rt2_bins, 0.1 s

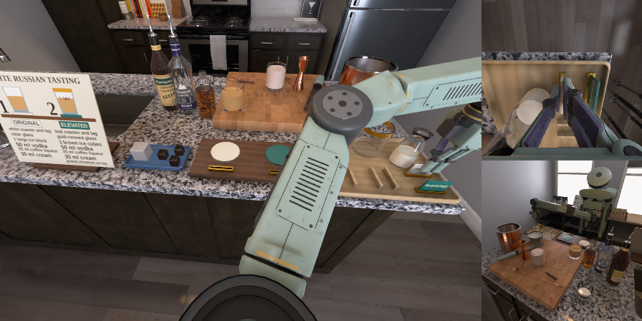R 641 -472 50, 0 0 -100, -100 0 0, 3. Base. Head 5 45. Camera 237 7 427, 71 6 -71, 9 -100 0

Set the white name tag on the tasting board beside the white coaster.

0 128 128 132 128 128 128 255 128 128 128 128 128
